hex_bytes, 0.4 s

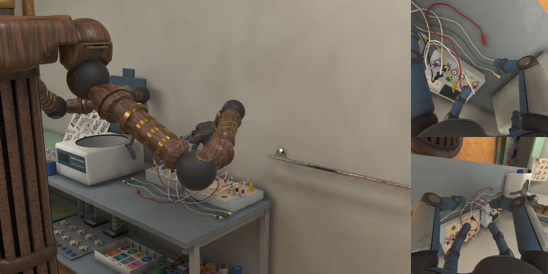R -53 483 1646, -52 71 48, 12 -50 86, 82, tips 0 -56 179, 44 0 179, 0 46 179, -45 0 179. L -300 583 2044, 1 100 0, -79 1 -61, 80, tips 0 57 179, 146 0 157, 0 -43 175, -146 0 158. Base. Camera 755, 0 24 97, 100 1 0

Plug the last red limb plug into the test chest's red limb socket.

800800800800800800BCF8008C98007A28008038007A280386E80080488B9DF8558017FAAE0C6580073376E8008008008008AB7A5800800800800800800
